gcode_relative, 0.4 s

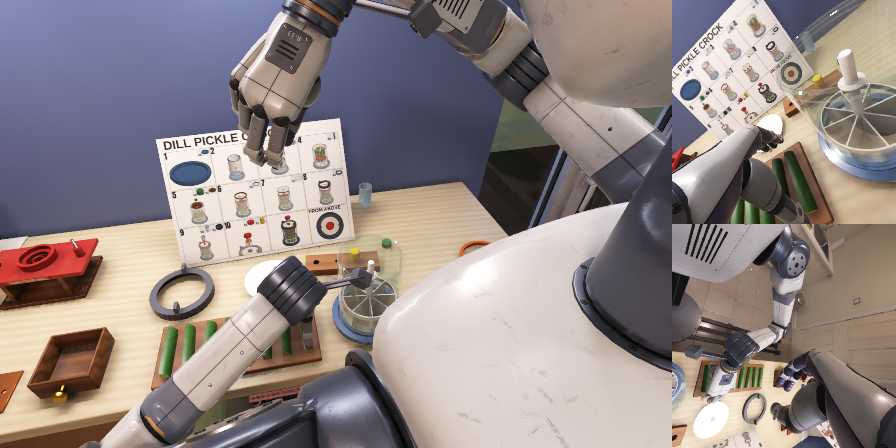R 402 115 416, 42 11 -90, -63 75 -21, 23, tips 15 28 124, 24 65 125, 6 66 125, -10 40 66, -21 39 59. L 422 109 57, 0 -1 -100, -99 15 -1, 96, tips 15 12 123, 21 -106 124, 4 -106 125, -13 -107 122, -28 -104 102. Base. Camera 2 203 621, 72 -29 -63, -39 -92 -2

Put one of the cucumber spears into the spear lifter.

T2 G91 G1 X0.0 Y0.0 Z0.0 A0.0 B0.0 C0.0 S72.5
T2 M100 (index) -6.2 0.0 -0.1
T2 M100 (middle) 2.0 62.3 -43.4
T2 M100 (ring) 2.1 68.4 -41.4
T2 M100 (little) 7.2 62.5 -13.1
